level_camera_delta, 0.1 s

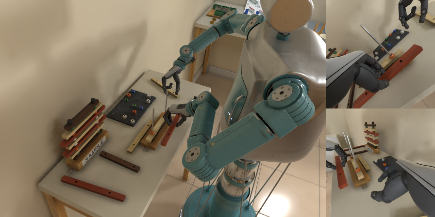R 96 812 1078, 17 75 -64, -97 1 -24, 19, tips 15 23 124, 16 71 125, 7 43 74. L 101 819 867, -11 99 6, 90 12 -41, 17, tips 16 -31 124, 21 -63 125, 3 -62 125. Camera 892, 4 65 76, 100 -6 0

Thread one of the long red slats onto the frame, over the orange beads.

R500500500500500500501t500500500m500500500 L486448504500500500485t502482494i500512496m501508497
